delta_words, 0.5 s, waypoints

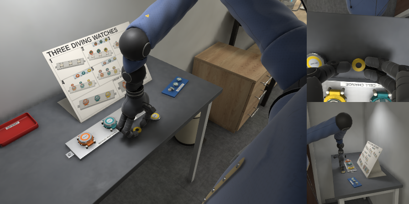R -61 625 566, 0 100 0, -68 0 -73, 29, tips 0 -27 159, 15 24 160, -15 25 160. Base. Camera 1511, 0 65 76, 100 0 0

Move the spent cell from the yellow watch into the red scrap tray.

R left 3 up 41 away 8 close 1t500501500i500500500m500499500 B500500500
